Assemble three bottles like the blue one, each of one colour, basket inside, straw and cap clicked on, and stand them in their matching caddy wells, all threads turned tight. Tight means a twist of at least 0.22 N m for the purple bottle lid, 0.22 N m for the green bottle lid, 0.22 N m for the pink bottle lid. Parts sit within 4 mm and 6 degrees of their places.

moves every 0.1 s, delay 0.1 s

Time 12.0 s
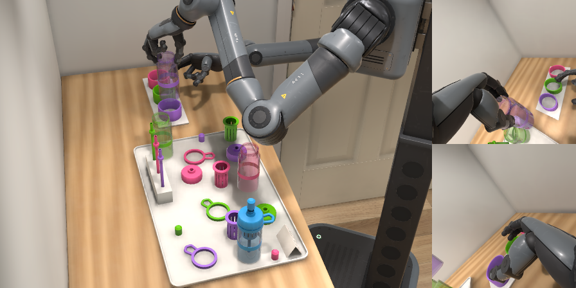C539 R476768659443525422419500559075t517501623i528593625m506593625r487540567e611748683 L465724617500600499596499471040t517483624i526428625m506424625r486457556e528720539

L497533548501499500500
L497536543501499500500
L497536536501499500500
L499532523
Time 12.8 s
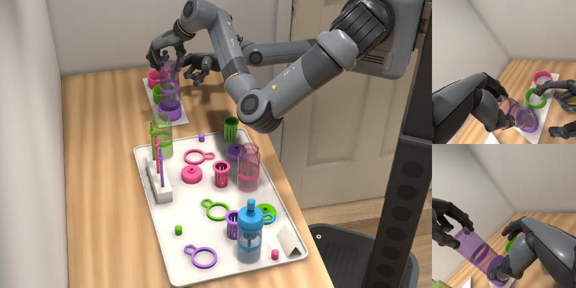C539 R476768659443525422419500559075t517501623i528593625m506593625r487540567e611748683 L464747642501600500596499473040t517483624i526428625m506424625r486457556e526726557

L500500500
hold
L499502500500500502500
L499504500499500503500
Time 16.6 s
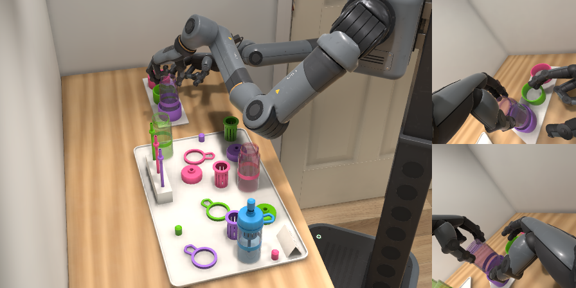C539 R476768659443525422419500559075t517501623i528593625m506593625r487540567e611748683 L463759641498600499596502473046t517486624i526425625m506421625r486457556e530729556

Lr500500506
L500500501500500500500t500501500r500501505
L500498500i500499500r500501505
L501489499
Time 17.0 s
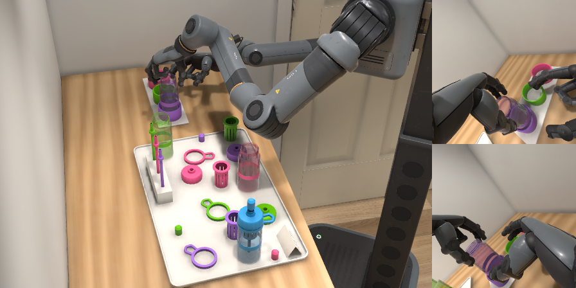C539 R476768659443525422419500559075t517501623i528593625m506593625r487540567e611748683 L463759641498600499596502474059t517492624i527416625m506416625r487458562e530729556

L501480496500499500500r500501503
L503476484500495500500
L507476470500491500500t500504500i500496500m500496500
L510480457500487500500t500506500i501494500m500495500r500500501
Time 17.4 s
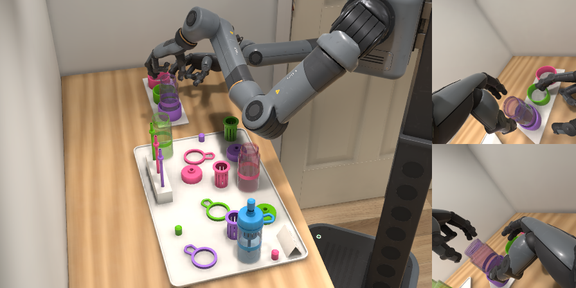C539 R476768659443525422419500559075t517501623i528593625m506593625r487540567e611748683 L464751637498600499598502478058t517490624i527416625m506416625r487460566e529728555

L511484448500484499500
L511488443500483499500m500497499e517502469
L512492442499482499500e519501468
L512494442499482500500
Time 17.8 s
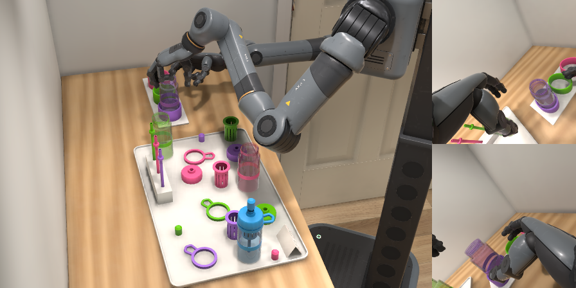C539 R476768659443525422419500559075t517501623i528593625m506593625r487540567e611748683 L468744615498600500600502501069t517496624i527411625m506411625r487460567e535730543

L512496442499482500500
L513498442500482499500
L513499442500482499500
L512501442499482499500
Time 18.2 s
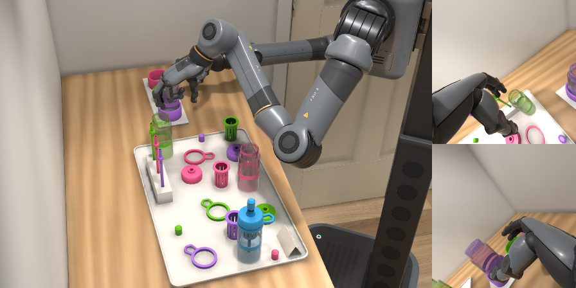C539 R476768659443525422419500559075t517501623i528593625m506593625r487540567e611748683 L474743590498600500596502527070t516496624i527410625m506410624r487460567e546731530

L512502442499482500500e530497476
L512504442499482500500
L512505442500482499500
L512507442500482499500
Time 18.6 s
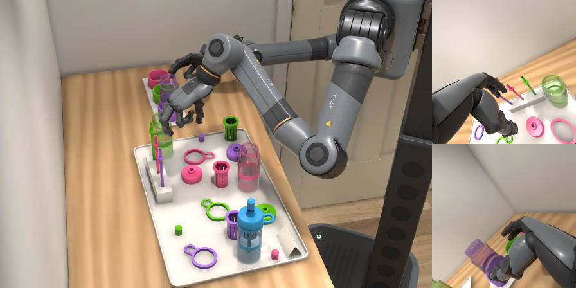C539 R476768659443525422419500559075t517501623i528593625m506593625r487540567e611748683 L479744565499600499586501551070t516496624i527410625m506410624r487460567e560730520

L512509443499482500500
L512511444499483500500e533496489
L512513444500483500500e531496492
L512516444500483500500e529498495
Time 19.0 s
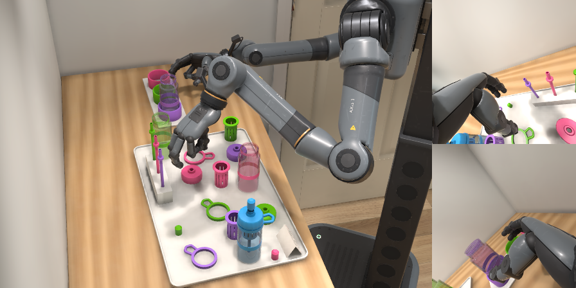C539 R476768659443525422419500559075t517501623i528593625m506593625r487540567e611748683 L484748541499600500570501571070t516496624i527410625m506410624r487460567e575730515

L512519446499483500500e526499498
L511522448499483500500e522500500
L511526449499484500500e519500502
L510532453500486500500e517501503
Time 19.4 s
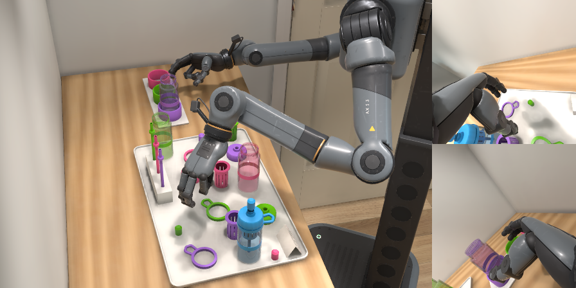C539 R476768659443525422419500559075t517501623i528593625m506593625r487540567e611748683 L489756518499600500550500587070t516496624i527410625m506410624r487460567e586729514

L509537458500487500500e513502504
L507542467500490500500e509504506
L505542477499493500500e505505506
L503535488499496500500e502505505
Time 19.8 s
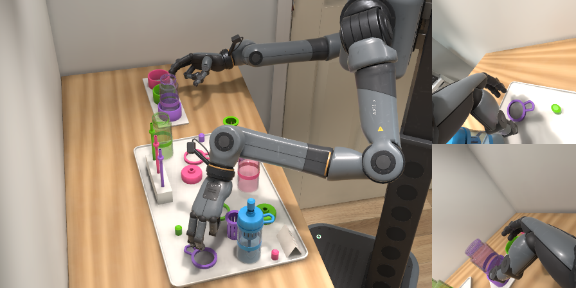C539 R476768659443525422419500559075t517501623i528593625m506593625r487540567e611748683 L492773501500600501534500594070t516496624i527410625m506410624r487460567e592730516

L501525496e501504504
L500512500e500502503
L500504501e500500501
hold
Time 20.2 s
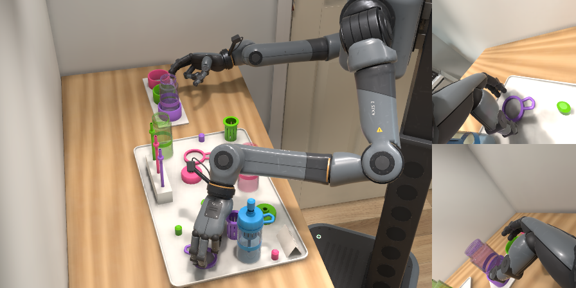C539 R476768659443525422419500559075t517501623i528593625m506593625r487540567e611748683 L493782499500600500532500595070t516496624i527410625m506410624r487460567e593732518

hold
hold
L497500500
L496501499
L496503499
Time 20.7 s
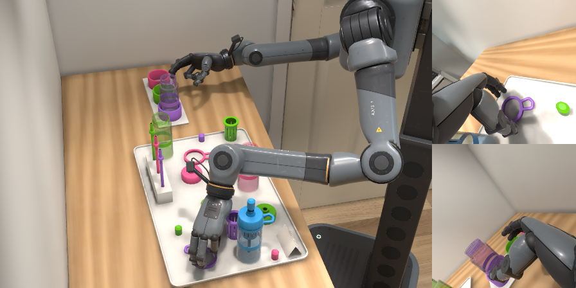C539 R476768659443525422419500559075t517501623i528593625m506593625r487540567e611748683 L492782499500600500532500595070t516496624i527410625m506410624r487460567e592732518

L497505499
L499505500
L500505500
L500506500
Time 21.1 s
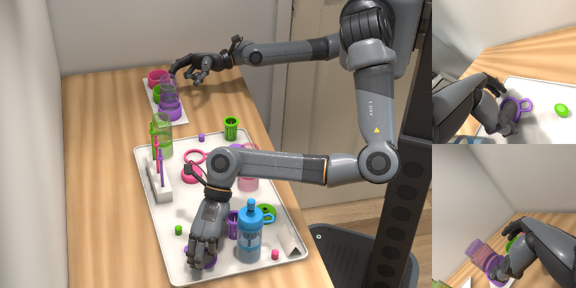C539 R476768659443525422419500559075t517501623i528593625m506593625r487540567e611748683 L491784499500600500532500595070t516496624i527410625m506410624r487460567e591732518

L500506500
L500506500
L500505500
L500505500
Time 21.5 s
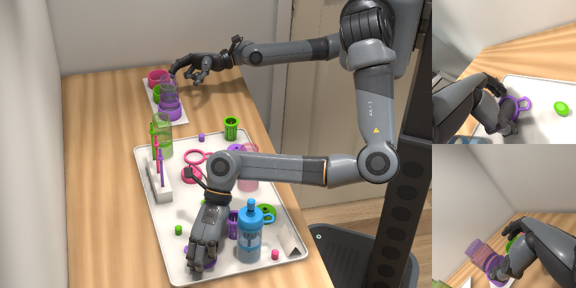C539 R476768659443525422419500559075t517501623i528593625m506593625r487540567e611748683 L491787498500600500532500595070t516496624i527410625m506410624r487460567e591733519

L500506501
L500506501
L500500500t501499500m500502500
Lt501494500i500503500m500504500r500500498
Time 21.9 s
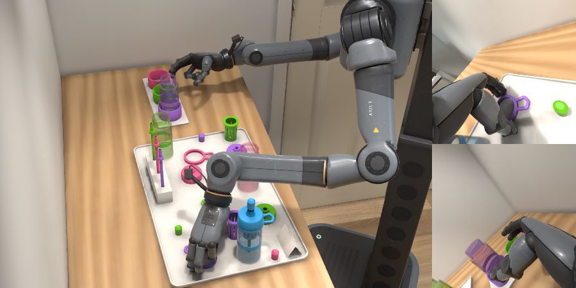C539 R476768659443525422419500559075t517501623i528593625m506593625r487540567e611748683 L491788499499600500532500595070t516496624i527410625m506410624r487460567e590733519

Lt501488500i500505500m500507500r500500497
Lt501487500i500507500
L501500500t501488500r500500497
Lt500489499i500507499m500508499r500500497
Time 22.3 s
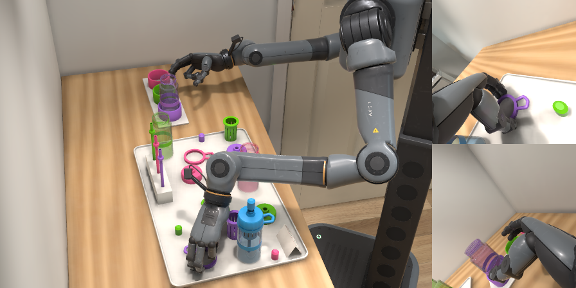C539 R476768659443525422419500559075t517501623i528593625m506593625r487540567e611748683 L491787499500600500532500595057t517488624i527416625m506415624r487460564e591733519

Lt499497500i500503500m500506500
L500501500t499503500i500499500m500503500r500500497
Lr500499499
Lr500500501
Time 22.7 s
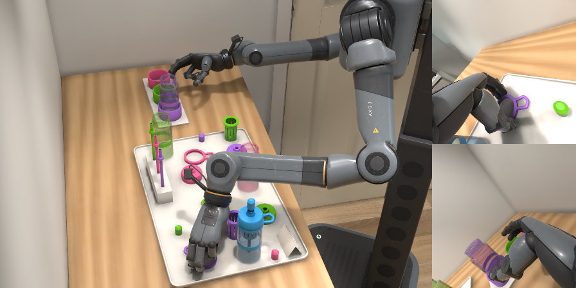C539 R476768659443525422419500559075t517501623i528593625m506593625r487540567e611748683 L491787499500600500532500595057t517490624i527417625m506416625r487460561e591733519

Lt500497500i500501500m500503500r500500503
L500501500t500493500i500503500m500504500r500500501
Lt500491499m500505499r500499498
Li500503500r500500497
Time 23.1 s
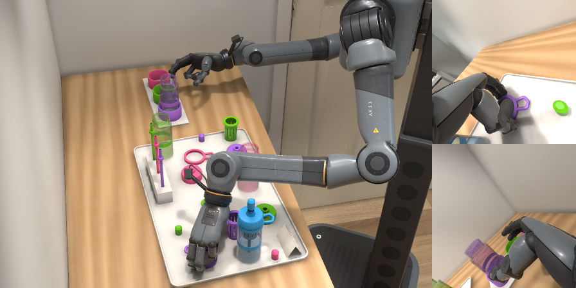C539 R476768659443525422419500559075t517501623i528593625m506593625r487540567e611748683 L491787499500600500532500595056t517490624i527418625m506417625r487459562e591733519

Lt500491499i500503500m500505499r500500497
Li500504499m500506499r500499497
Li500504500r500499498
L500497500r500499498
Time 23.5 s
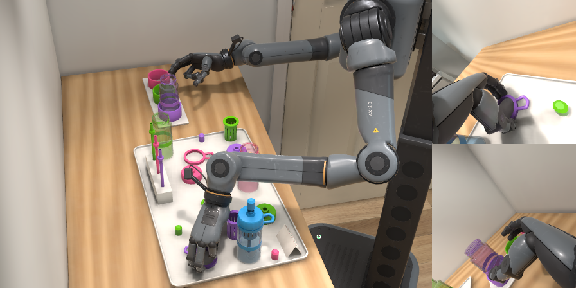C539 R476768659443525422419500559075t517501623i528593625m506593625r487540567e611748683 L491787499500600500532500595055t517489624i527419625m506417624r487458558e591733519

L500487500
L499474503499502501500
L498460510499504500500
L497452518500508500500e499491490
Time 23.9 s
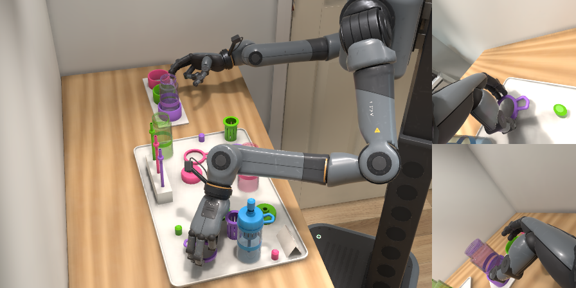C539 R476768659443525422419500559075t517501623i528593625m506593625r487540567e611748683 L491780500499600499534501594055t517489624i527419625m506417624r487458557e591732518

L495451529500513500500e498490489
L493455539500517499500e494492490
L491461547500521499500e490493492
L489467552500524500500e487494493
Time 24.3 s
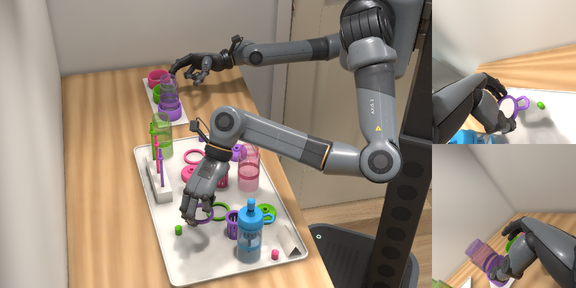C539 R476768659443525422419500559075t517501623i528593625m506593625r487540567e611748683 L488760513499600499553501585055t517489624i527419625m506417624r487458557e590729514

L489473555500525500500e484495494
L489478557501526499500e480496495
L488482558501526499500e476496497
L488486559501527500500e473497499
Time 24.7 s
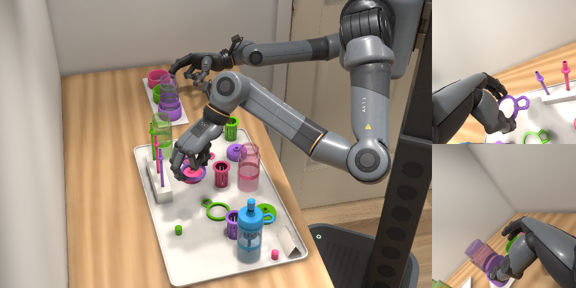C539 R476768659443525422419500559075t517501623i528593625m506593625r487540567e611748683 L484749537500600499580501560055t517489624i527419625m506417624r487458557e583726512

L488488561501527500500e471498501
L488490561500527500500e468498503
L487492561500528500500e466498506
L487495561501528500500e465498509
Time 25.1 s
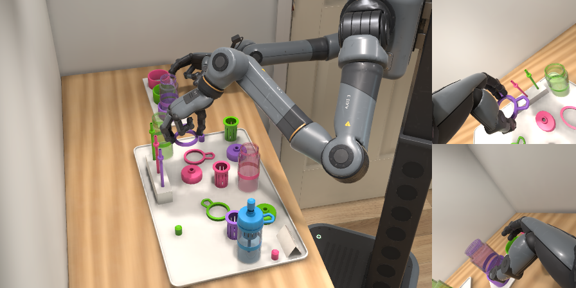C539 R476768659443525422419500559075t517501623i528593625m506593625r487540567e611748683 L479744563499600498597501523054t517489624i527419625m506417624r487458557e570725512

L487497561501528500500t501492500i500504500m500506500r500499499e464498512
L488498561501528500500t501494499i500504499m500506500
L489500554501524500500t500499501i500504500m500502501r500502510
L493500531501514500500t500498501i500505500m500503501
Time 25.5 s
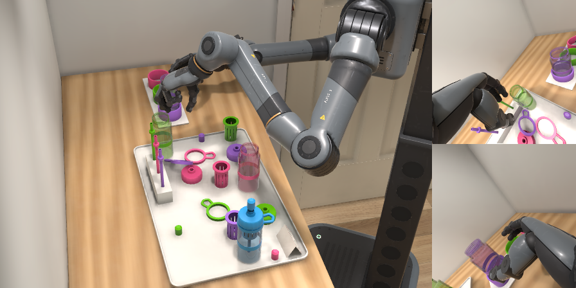C539 R476768659443525422419500559075t517501623i528593625m506593625r487540567e611748683 L474742589499600498598501482036t517478623i526425624m506426624r486457556e554724517

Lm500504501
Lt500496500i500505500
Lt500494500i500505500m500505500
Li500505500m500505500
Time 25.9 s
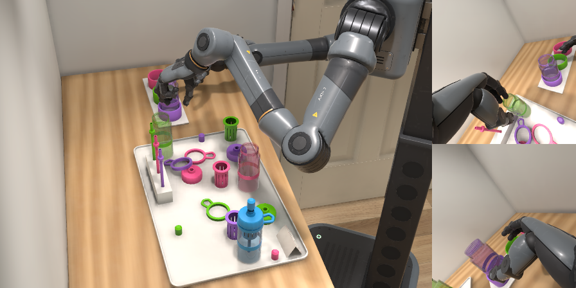C539 R476768659443525422419500559075t517501623i528593625m506593625r487540567e611748683 L473743594499600498597500475030t517476624i526430625m506430625r487460567e550724520

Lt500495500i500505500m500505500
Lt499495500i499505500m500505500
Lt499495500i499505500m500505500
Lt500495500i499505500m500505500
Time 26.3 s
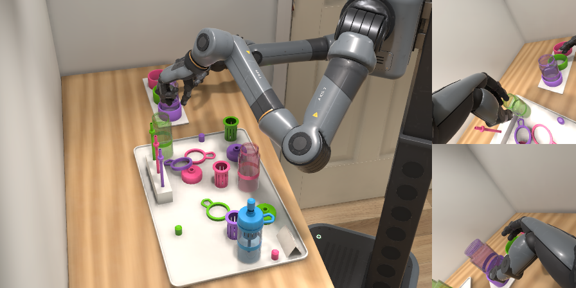C539 R476768659443525422419500559075t517501623i528593625m506593625r487540567e611748683 L473743594499600499597501475018t517470624i525436625m506436625r487460567e550724520

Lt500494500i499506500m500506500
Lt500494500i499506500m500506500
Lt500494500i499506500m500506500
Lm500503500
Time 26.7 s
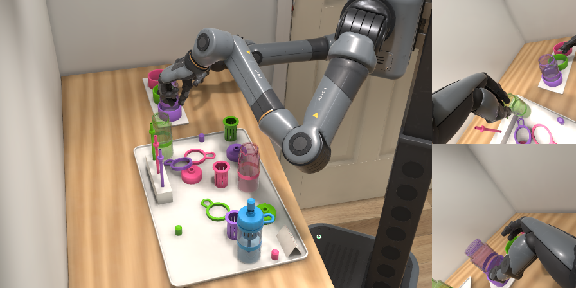C539 R476768659443525422419500559075t517501623i528593625m506593625r487540567e611748683 L473743594499600499597501475004t517463624i524442625m506443625r487460567e550724520

L501500498499495501500t500507500i501493500m500493500
L501500495499486502500t500514500i501487500m500486500
L501500493498478502500t500519500i502483500m500482500
L501502491497472502500t500520500i502481500m500482500
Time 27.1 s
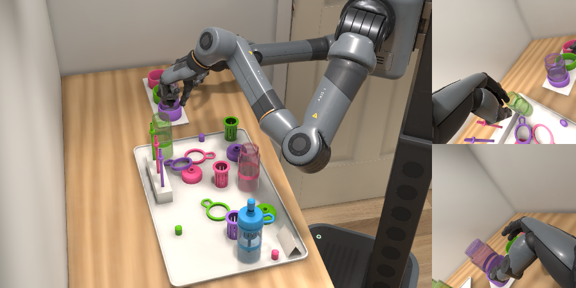C539 R476768659443525422419500559075t517501623i528593625m506593625r487540567e611748683 L473743592498600498599502489018t517470624i525436625m506435625r487460567e550725521

L501504490496468502500t500519500i502481500m500482500
L501506490495467502500t500516500i502484500m500484500
L501506492496473502500t500511499
L501505495497483501500
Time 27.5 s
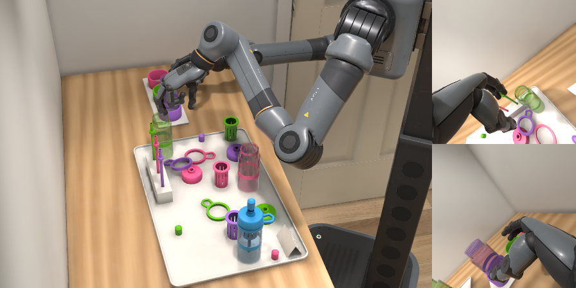C539 R476768659443525422419500559075t517501623i528593625m506593625r487540567e611748683 L473745588497600491594506534061t517491624i527414625m506414625r487460567e547729529

L501504497498490500500
L501504497498492500500
L500504497498492500500
L500503499499492500500e493498503
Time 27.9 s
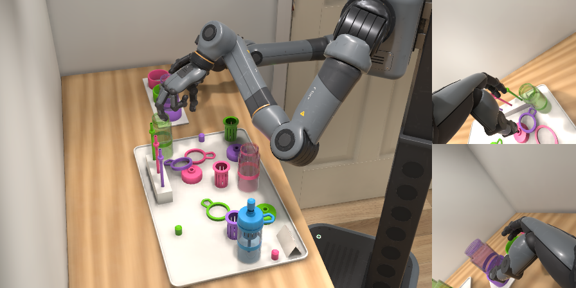C539 R476768659443525422419500559075t517501623i528593625m506593625r487540567e611748683 L474746586498599488587508549067t517495623i527412625m506411625r487460567e545732533

L499501507500494501500e474469484
L500504502499492500500e457434466
L501512490497483499500e455425473
L501519486497475498500e459431493
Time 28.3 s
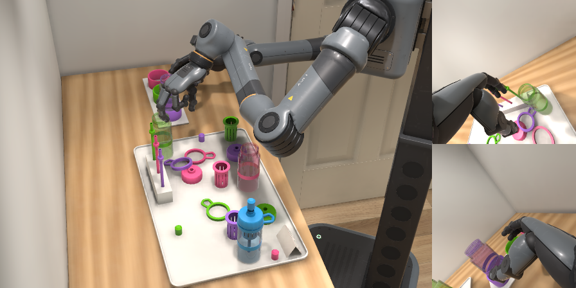C539 R476768659443525422419500559075t517501623i528593625m506593625r487540567e611748683 L474748586499599485580510559067t517495623i527412625m506411625r487460567e535718528

L500526487497471498500e466450510
L500536488496470499500e476475519
L500545492497477499500e485496521
L500548495498486499500e493510518
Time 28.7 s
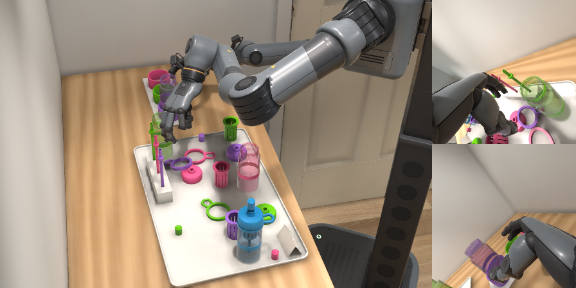C539 R476768659443525422419500559075t517501623i528593625m506593625r487540567e611748683 L474762580507598481549513586067t517495623i527412625m506411625r487460567e520698530

L501542497499493499500e499515512
L501530499
L500517500
hold
